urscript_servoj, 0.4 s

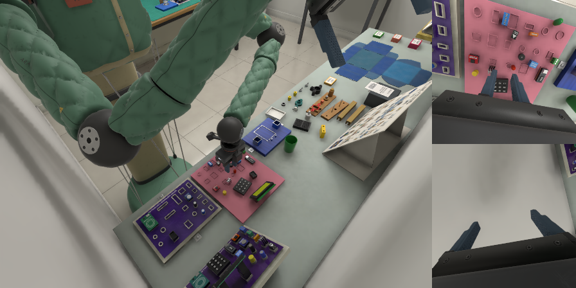R joints 67 -4 -49 93 -4 -116 -41, 863 151 1493, 78 -27 -57, -58 4 -81, 110. L joints 35 44 -72 112 46 -84 70, 563 161 868, 0 0 -100, -9 100 0, 30. Torso joints 945. Camera 982 -190 1649, -53 37 -76, 62 78 -6
servoj([1.1690, -0.0744, -0.8491, 1.6266, -0.0687, -2.0306, -0.7131]) # right
rq_move(0) # right
servoj([0.6074, 0.7639, -1.2516, 1.9616, 0.8030, -1.4625, 1.2184]) # left
rq_move(185) # left
set_torso([0.945])

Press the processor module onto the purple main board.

servoj([1.1691, -0.0732, -0.8475, 1.6263, -0.0675, -2.0299, -0.7139]) # right
servoj([0.5713, 0.9290, -1.2293, 1.9684, 0.8483, -1.3473, 1.1130]) # left
set_torso([0.944])
